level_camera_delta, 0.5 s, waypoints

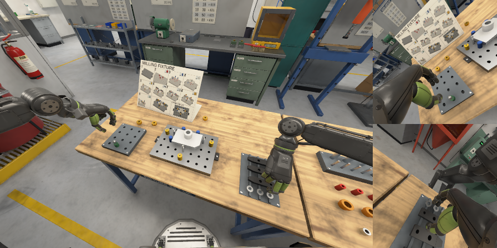R 330 510 186, 1 100 1, -34 1 -94, 52, tips 15 13 124, 23 80 125, 6 81 126, -10 40 66, -21 39 60. L -342 410 380, 0 100 -1, -39 0 -92, 29, tips 15 -25 124, 23 -69 125, 6 -69 126, -10 -40 66, -21 -39 60. Base. Head -1 46. Camera 570, 0 72 69, 100 0 0

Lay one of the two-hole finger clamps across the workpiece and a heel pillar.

R500509500499499500499t500500500i500500500m500500500r500500500l500500500 L498500500500501500500t500500500i500499500m500500500r500500500l500500500 B500500500
